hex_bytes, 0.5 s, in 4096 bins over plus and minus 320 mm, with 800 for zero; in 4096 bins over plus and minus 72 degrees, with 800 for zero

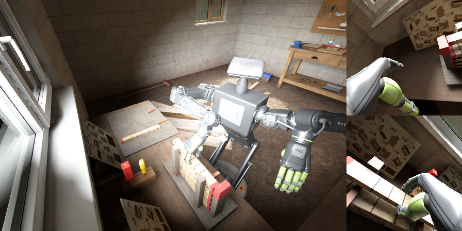R 77 634 502, 0 100 -1, -86 0 -50, 30, tips 14 26 124, 23 71 125, 7 71 125, -11 43 56, -22 42 51. L 382 535 348, 0 100 0, 55 0 84, 96, tips 15 12 123, 21 -106 124, 4 -106 125, -13 -107 122, -28 -104 102. Base. Camera 896, -2 59 81, 100 3 0

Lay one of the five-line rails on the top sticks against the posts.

80080683A800800800D827EC75B8538088618248048518258008008008008008008008027FF800800800000800800800800800800800800800800800800800800800800800800
